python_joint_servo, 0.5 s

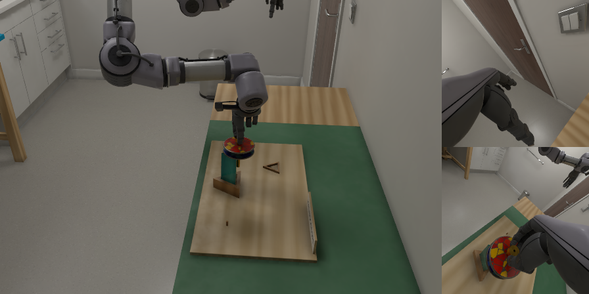R joints -10 45 101 80 -83 -84, 328 -392 202, -1 -1 -100, 2 100 -1, 18, tips 14 30 124, 22 63 125, 5 63 124, -11 40 59, -27 39 53. L joints 26 8 83 -25 -85 57, 584 422 336, 7 2 -100, -48 -87 -5, 96, tips 15 12 123, 26 -105 124, 5 -106 125, -16 -106 122, -40 -102 103. Torso joints 711. Base. Camera 177 -1472 862, 8 84 -54, 100 -9 0
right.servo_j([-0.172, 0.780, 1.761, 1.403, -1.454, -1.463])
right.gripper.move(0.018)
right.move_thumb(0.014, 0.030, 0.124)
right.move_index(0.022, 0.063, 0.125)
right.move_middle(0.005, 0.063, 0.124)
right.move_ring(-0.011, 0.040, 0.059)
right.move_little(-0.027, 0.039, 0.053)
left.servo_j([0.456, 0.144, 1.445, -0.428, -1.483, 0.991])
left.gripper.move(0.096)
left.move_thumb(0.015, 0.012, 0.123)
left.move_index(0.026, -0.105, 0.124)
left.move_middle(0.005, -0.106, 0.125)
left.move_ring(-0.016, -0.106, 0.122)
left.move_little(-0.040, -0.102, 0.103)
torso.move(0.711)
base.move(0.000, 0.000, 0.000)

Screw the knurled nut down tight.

right.servo_j([-0.556, 0.839, 2.020, 0.898, -0.720, -0.306])
right.gripper.move(0.003)
right.move_thumb(0.016, 0.042, 0.121)
right.move_index(0.021, 0.056, 0.123)
right.move_middle(0.005, 0.057, 0.123)
right.move_ring(-0.012, 0.043, 0.056)
right.move_little(-0.027, 0.040, 0.051)
left.servo_j([0.456, 0.144, 1.445, -0.430, -1.483, 0.991])
